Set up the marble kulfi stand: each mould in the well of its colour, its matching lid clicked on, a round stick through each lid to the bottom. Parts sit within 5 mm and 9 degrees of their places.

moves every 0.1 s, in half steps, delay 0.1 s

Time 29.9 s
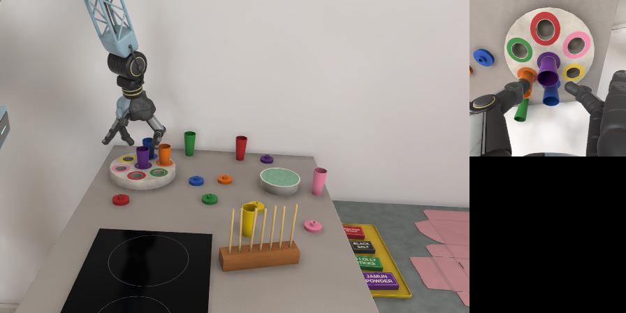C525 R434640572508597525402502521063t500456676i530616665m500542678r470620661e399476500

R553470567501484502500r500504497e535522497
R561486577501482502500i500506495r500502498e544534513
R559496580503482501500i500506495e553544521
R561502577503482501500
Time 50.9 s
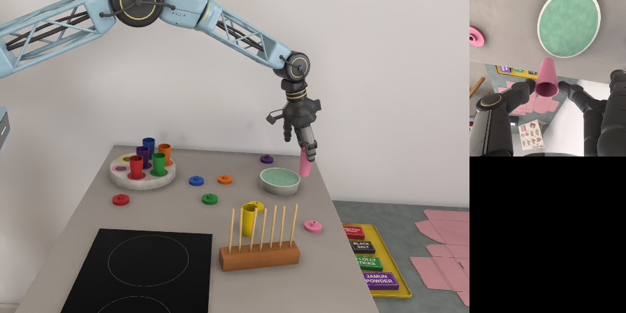C525 R558633557531595506482499598036t500467676i530608670m500527678r470608670e438519510

R394484503i500493504r500496502
R392486505r500501499
R392486504499502503500e433426513
R392486504i500497501r500498501
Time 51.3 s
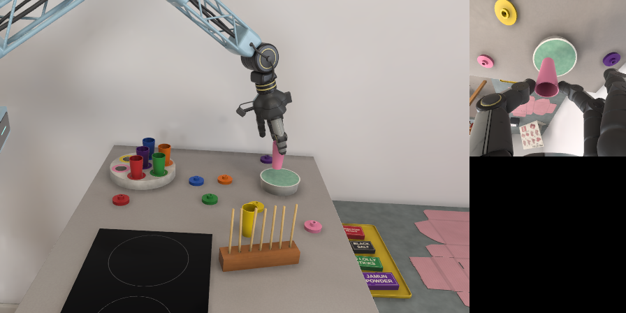C525 R535629558531595506483499599036t500468676i530601674m500527678r470605672e424500511

R392486505
R394488503i500498501
R396486502i500496501r500497501
R394486505
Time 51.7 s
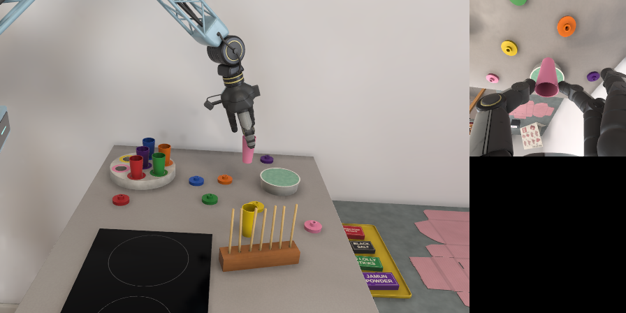C525 R511627558531595506484499599036t500468676i530598675m500527678r470602673e409487512

R392486505498502501500i500497501r500498501
R392488505r500496502
R392486505
R394486503499502503500
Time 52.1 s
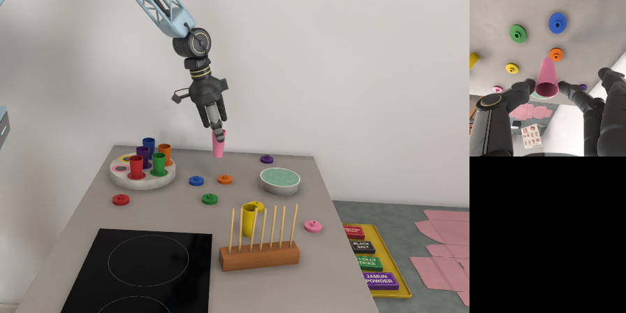C525 R487624560531595505484499599036t500468676i530595676m500527678r470599675e393477513

R394486505
R394488505
R392488505r500498500
R394486503
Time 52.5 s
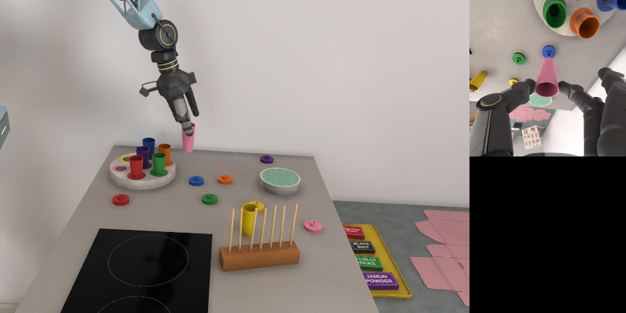C525 R464621561531595505485499599036t500468676i530595676m500527678r470597676e377469512

R392486505
R394486505499502503500
R394492505
R394502503498502501500
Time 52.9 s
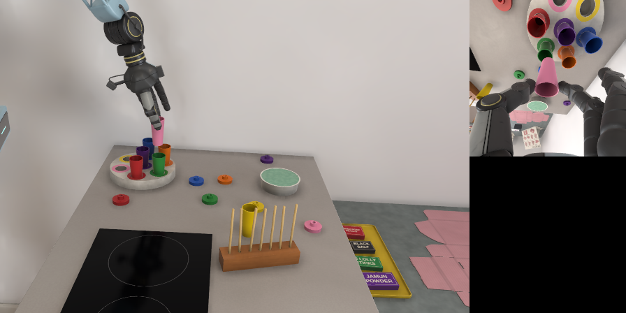C525 R440618562531595505486499599036t500468676i530595676m500527678r470595676e362464508

R400522503
R415550504e468506538
R436572504e481520565
R461580504e494530580
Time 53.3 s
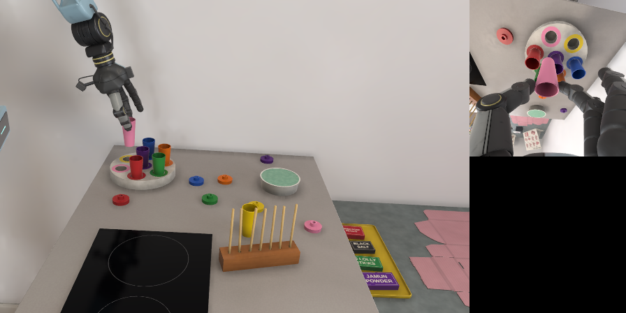C525 R420626562531595504487500599036t500468676i530595676m500527678r470595676e354465516

R484572501
R495552497
R499530498
R499512498
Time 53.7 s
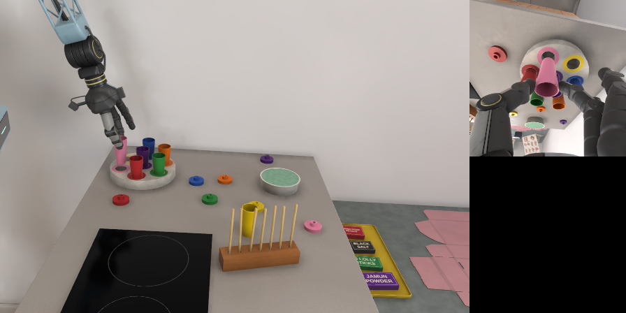C525 R416640562530595503487501599036t500468676i530595676m500527678r470595676e355471529

hold
hold
R498506501498502501500
R498514501
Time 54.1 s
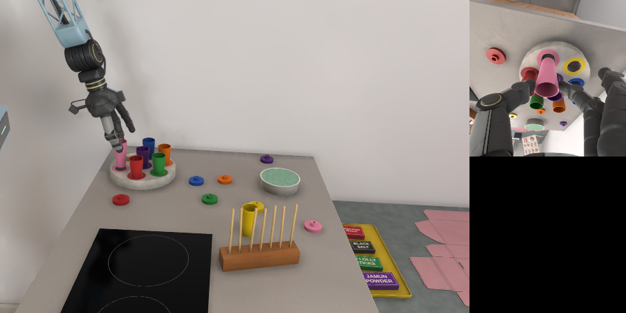C525 R416641562530595503487501599036t500468676i530595676m500527678r470595676e355471530

R499520503497500499500
R500524500
R499524498
R500524500
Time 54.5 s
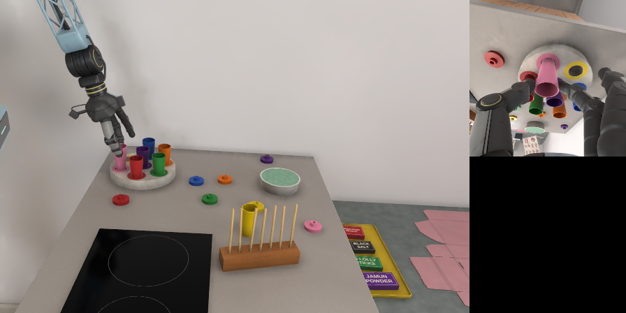C525 R416646563531595502487502599036t500468676i530595676m500527678r470595676e354475536

R500520500
R500514500
hold
hold
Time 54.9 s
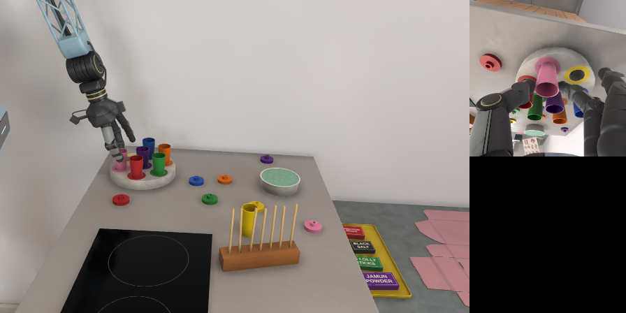C525 R416649563531595502487502599036t500468676i530595676m500527678r470595676e354477540

hold
Rt500507498m500491497
R500498500t500502499m500497499
Rt500499500m500501500
hold
Rt500499500
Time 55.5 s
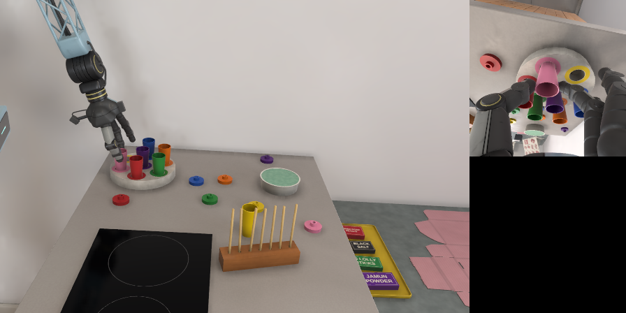C525 R416649563531595502487502599039t500466676i530595676m500529678r470595676e354477540

Rt500499500m500501500
R500496500t500497500i500502499m500503500r500502499
R500492500t500493500i500511494m500509500r500511495
R499482498t500490500i500517491m500511500r500516491
R501472497t500490500i500517490m500511500r500517490
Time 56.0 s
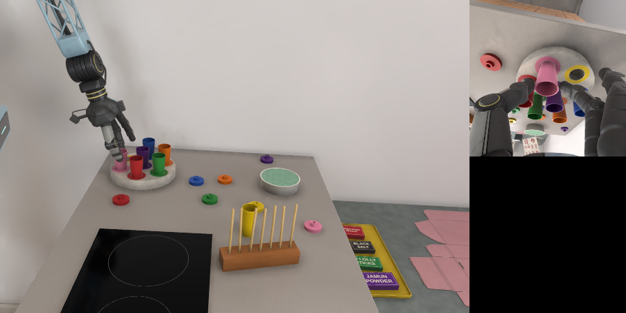C525 R416648563531595502487502599048t500462676i530600673m500534678r470601673e354476537

R514456491499498503500t500494500i500515490r500516489
R528448483500498506500i500513490r500512492e537464421
R546460468500498506500i500510492r500509493e544474429
R560476459500496506500i500507495r500507495e548486449
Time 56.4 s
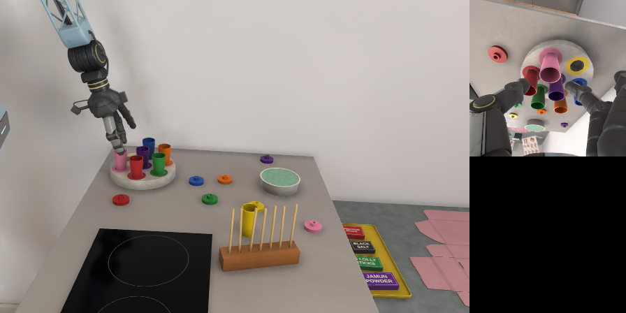C525 R420638560528596502486502599063t500455676i530619661m500542678r470619661e360469523

R568486457500496506500i500504497e552494458
R571494454500496506500e554500466
R573498451498496507500e557504473
R576502450498496507500i500503497e558508477
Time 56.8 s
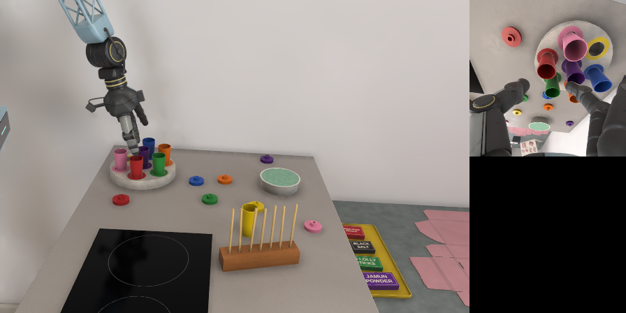C525 R435636550524597503483501598064t500455676i530622659m500542678r470625657e372469515

R582504448500496506500e558512477
R586504443500496506500e558514479
R588504440498494507500e558518483
R588506442498494507500e559520481
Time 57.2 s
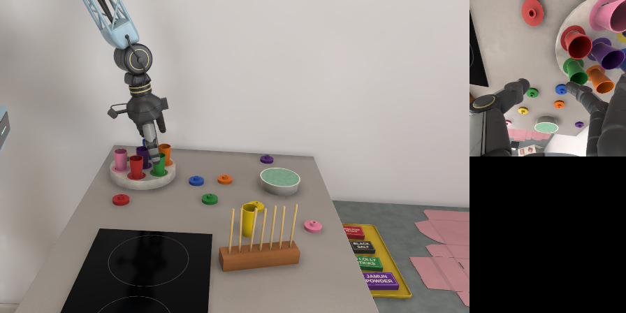C525 R453637538518598503479501598064t500455676i530622659m500543678r470625657e385472511

R589506444500496506500e563522473
R588504442500496506500
R588504440498494507500
R590506439498494507500
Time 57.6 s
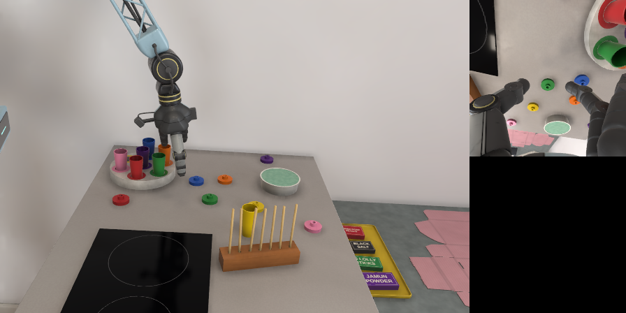C525 R472638526513599503476501597064t500455676i530623659m500543678r470625657e399477504

R592504441498496507500
R592504441498496507500
R590504441498496507500
R590506441498496507500
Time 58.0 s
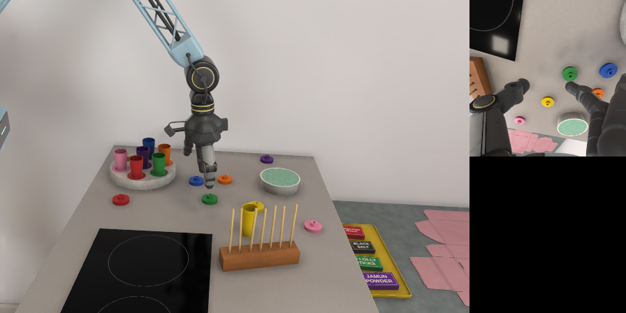C525 R492639512506600501472500596064t500455676i530623659m500543678r470625657e414485497

R590506441497494505500e560546476
R585508443499494504500e556546480
R576510450499496504500e552546479
R559510462499498503500
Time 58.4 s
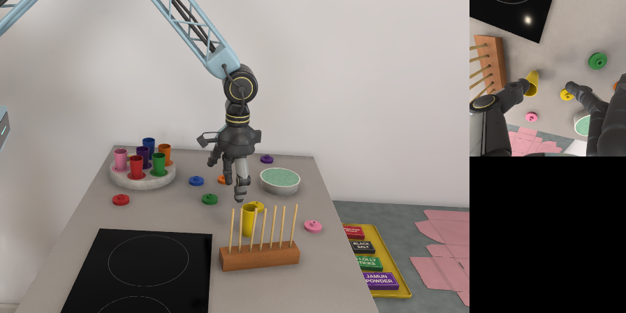C525 R511640500501600501468500595064t500455676i530623659m500543678r470625657e426496491

R538512475499498503500
R519508488
R509504495
hold
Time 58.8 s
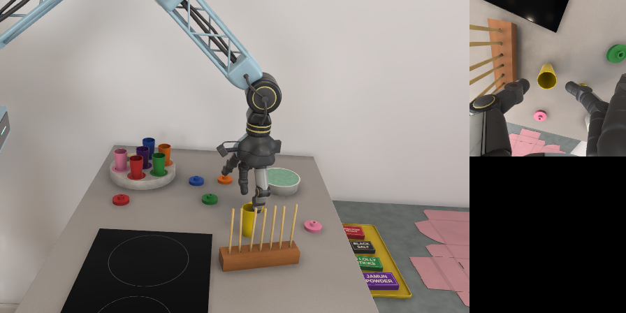C525 R519642495499600500466499594064t500455676i530623659m500543678r470625657e431500489

hold
hold
R498516501t500504500i500502498m500496500
R498532501501500497500t500505500m500495500
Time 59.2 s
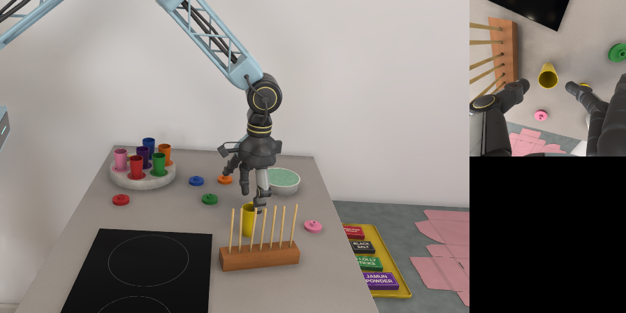C525 R519643495499600500466500594064t500455676i530623659m500542678r470625657e431501489

R498536501t500505500m500495500
R498528501t500505500m500495500
R498520501t500506500m500494500
R500514500m500494500
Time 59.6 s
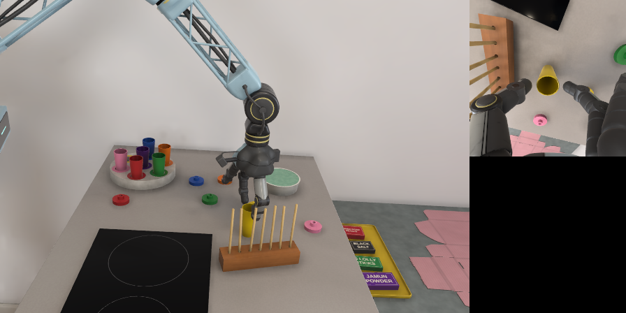C525 R519650495500600501466500594053t500460676i530622660m500537678r470625657e433503489

R499508498t500506500m500494500
Rt500506500m500494500
R500500500t500506500m500494500
Rt500506500m500494500
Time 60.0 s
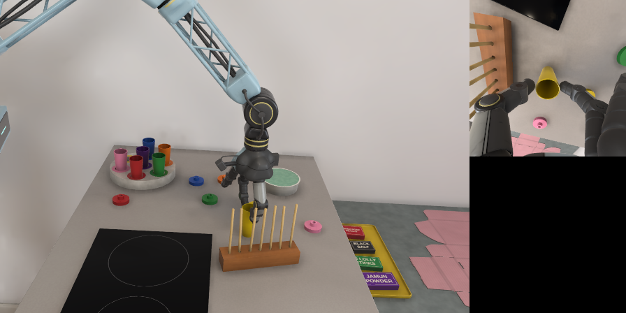C525 R519651495500600501466500594040t500467676i530622660m500530678r470625657e434504489

Rt500502499m500497499
R500494500t500504498i500501499m500492497r500497502
R500484500t500507498i500497503m500487496r500493506
R497466503t500508498i500493506r500493506
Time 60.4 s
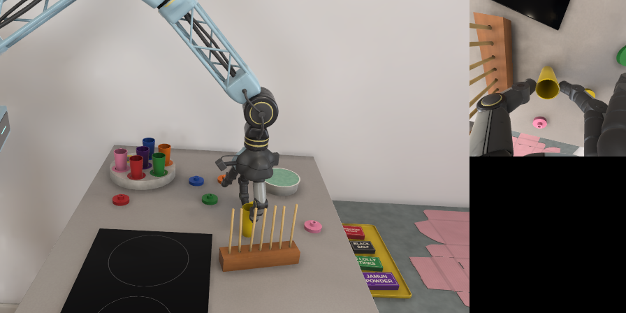C525 R519650495500600501466500594037t500468676i530621661m500528678r470623659e433503489

R490450508t500509498i500492506r500492506
R473436521i500492506r500492506
R454432538500498500500i500494505r500492506
R438442554t500508498i500493504r500492505e442446527
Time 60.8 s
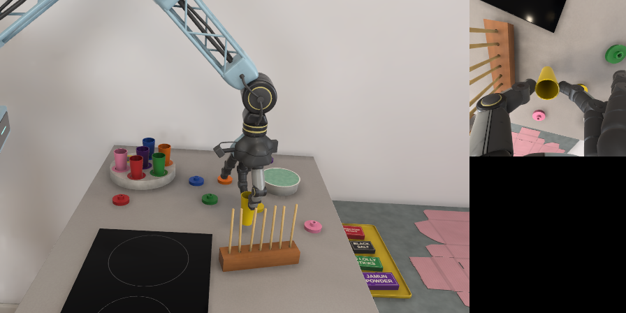C525 R515639498501600501466500594036t500469676i530612667m500528678r470613666e425494490

R427458561i500496503m500488496r500492505e441454532
R422474565499498503500i500498501r500492505e445460531
R420482566r500492505e448464527
R421484568501498502500e449468525
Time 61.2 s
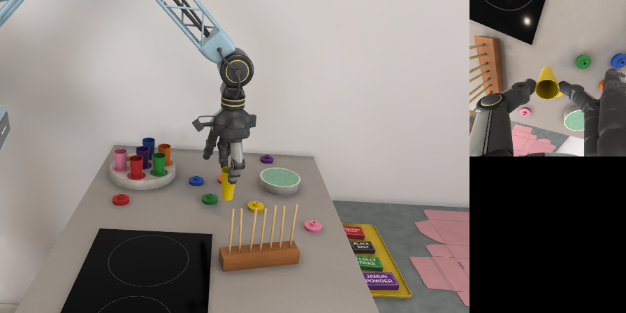C525 R499631512501600500465500594036t500469676i530605672m500528678r470604672e412484497

R419484568501498502500e449470523
R419484568501498502500e449470523
R421484568501498502500
R421486568
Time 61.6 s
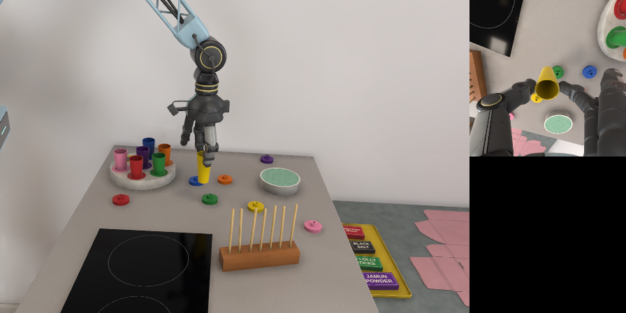C525 R481627527500600501464500593036t500469676i530603674m500528678r470599675e400477502

R421484568501498502500
R421484568
R420484566
R420484566501498502500
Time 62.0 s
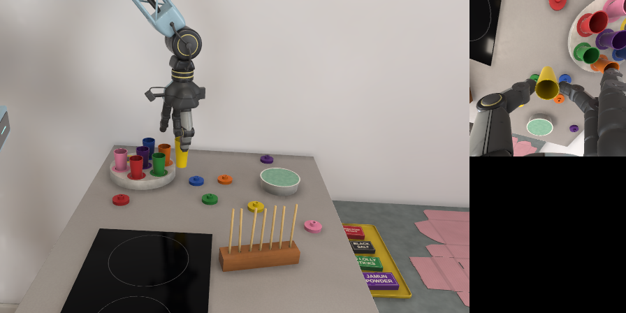C525 R464624542500600501463499593036t500469676i530603674m500528678r470599675e389472506

R420484566
R421484568500498500500
R419486568
R419486568501498502500e456490519
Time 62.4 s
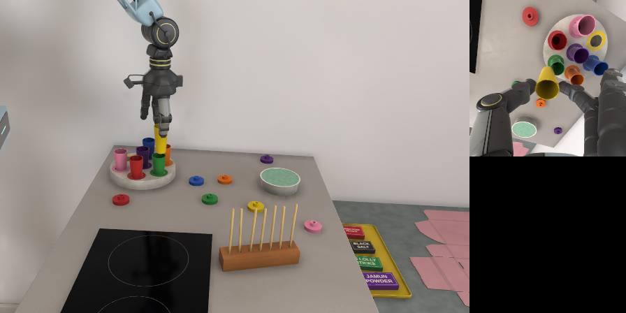C525 R446620557500600501461500592036t500469676i530603674m500528678r470599675e379469509

R420486566501498502500
R420496566
R424512565501498502500
R434542557501496502500
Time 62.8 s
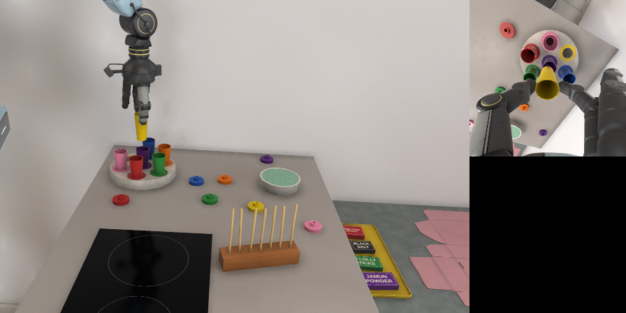C525 R428619571500600501460499592036t500469676i530603674m500528678r470599675e372468514

R448566546
R467576528
R483574512500498500500
R494556502
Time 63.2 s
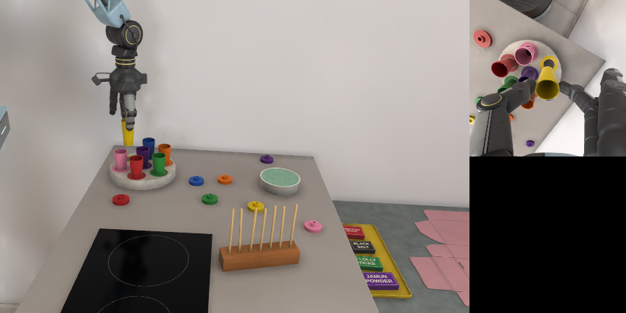C525 R418633580499600500459500591036t500469676i530603674m500528678r470599675e375474525

R500536500
R499518498
hold
hold
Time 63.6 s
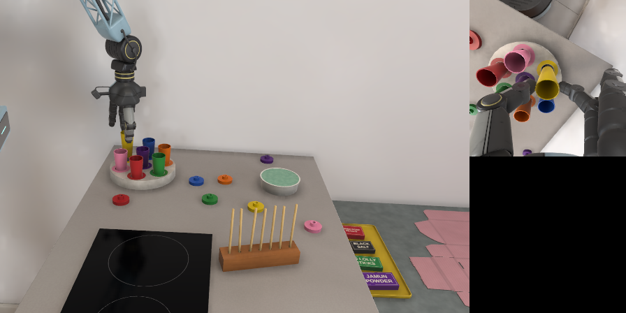C525 R418640580499600500458500591036t500469676i530603674m500528678r470599675e378477528

R502498499
hold
hold
R498506501
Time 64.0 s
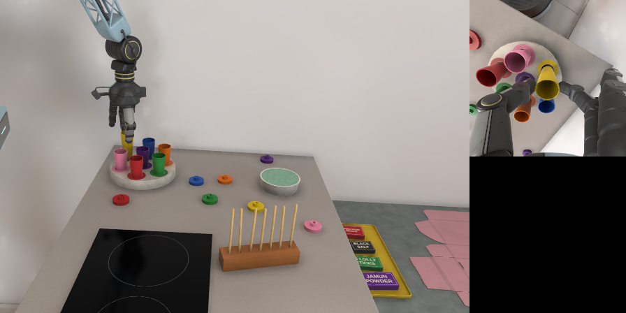C525 R418640580499600500458500591036t500469676i530603674m500528678r470599675e378477528

R498516501501500497500
R500522500
R500524500
R502524499
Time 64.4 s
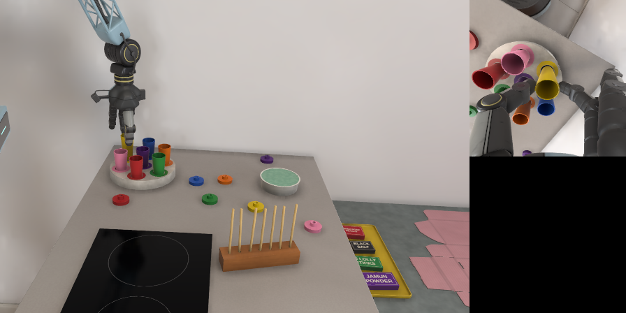C525 R418644580500600501458500591036t500469676i530603674m500528678r470599675e379479530

R502522499
R500518500
R500514500
R500508500
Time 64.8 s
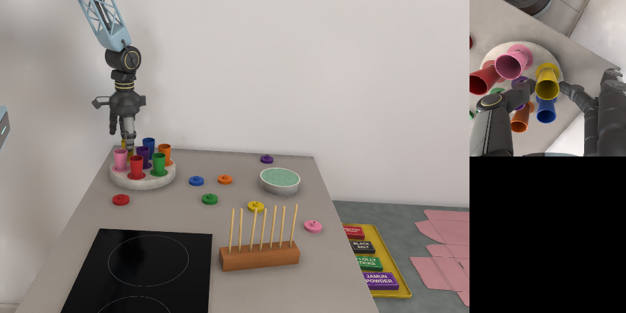C525 R418649580500600501458500591036t500469676i530603674m500528678r470599675e381481533

hold
hold
R500498500t500504499i500503498m500494499
Rt500499500i500501500m500499500
Rm500501500
